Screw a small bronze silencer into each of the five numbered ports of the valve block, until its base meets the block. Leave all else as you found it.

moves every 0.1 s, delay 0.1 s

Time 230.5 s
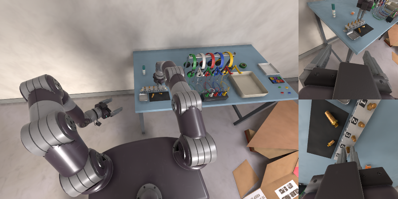C558 R519700408499600508425494566014e529604346 L446675349558545568576502435094e414580306

R500499499501445495500
R500499498500465497500
R501499498500487499500
hold
hold
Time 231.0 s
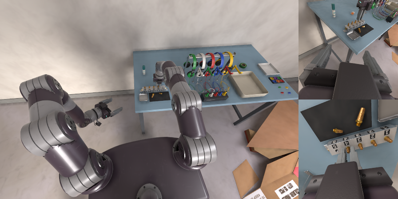C558 R519700408499600508400499497014e529604346 L446675349558545568576502435094e414580306

R500499499500524502486
R500499499500548504500
R500499499499558505500
R500499499499558505500
R500499499500558505500
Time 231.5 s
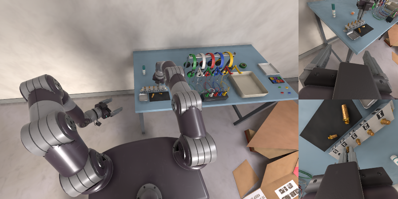C558 R519700408499600508413495550007e529604346 L446675349558545568576502435094e414580306

R501499499500559505500
R501499499500559506500
R501499499500559506500
R501499499500559506500
R501499499499559505500
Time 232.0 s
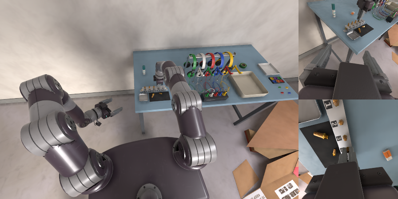C558 R519700408499600508513492599007e530604346 L446675349558545568576502435094e414580305

R500499499499559505500
R500499499500558505500
R501499499500558505500
R501499499500559506500
R501499499500559506500
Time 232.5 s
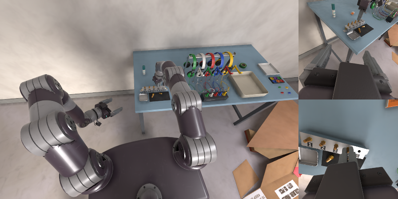C558 R519700408499600508593498537007e529604346 L446675349558545568576502435094e414580306

R501499499499559505500
R500499499499559505500
R500499499500559506500
R500499499500559506500
R501499499500559506500
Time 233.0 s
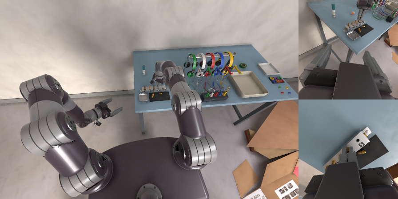C558 R519700408499600508577506436007e529605346 L446675349558545568576502435094e414580306

R500499499500559506500
R500499499500559506500
R500499499500559505500
R500499499500559505500
R500499499500558505500
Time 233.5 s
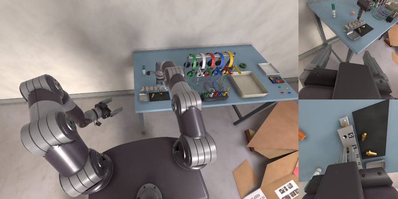C558 R519700408499600507490507401007e529605346 L446675349558545568576502435094e414580305

R501499499500558506500
R501499499500559505500
R501499499500551504510
R500499499500511501507
R500499499501468497500
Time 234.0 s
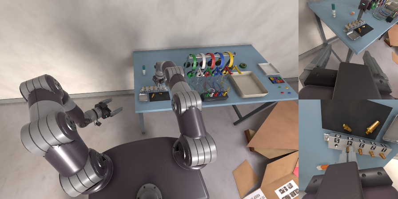C558 R519700408499600508410503457007e530604346 L446675349558545568576502435094e414580306

R501499499501446495500
R501499499501442495500
R500499499500441495500
R500499499500441495500
R500499499501441495500
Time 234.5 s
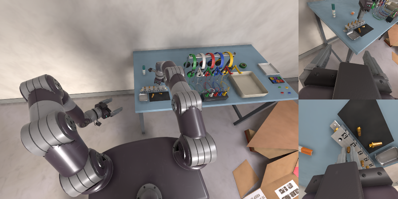C558 R519700408499600508471507405014e529604346 L446675349558545568576502435094e414580306

R501499499501441495500
R501499499501441495500
R501499499500442495500
R500499499500442495500
R500499499501441495500
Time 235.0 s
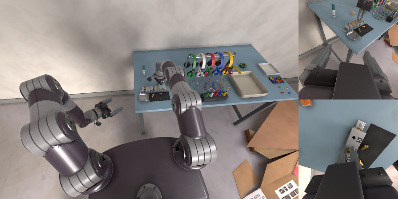C558 R519700408499600508577506437014e529605346 L446675349558545568576502435094e414580306

R500499498501442495500
R501499498501442495500
R500499499501441495500
R501499499501441495500
R500499499501441494500
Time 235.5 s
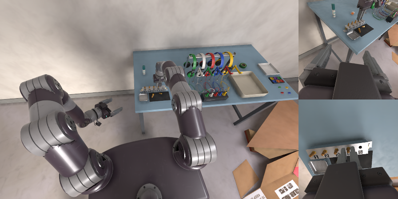C558 R519700408498600508593498538014e530604346 L446675349558545568576502435094e414580306

R500499499501441494500
R500499499500441495500
R501499499500441495500
R501499499501442495500
R500499499501442495500
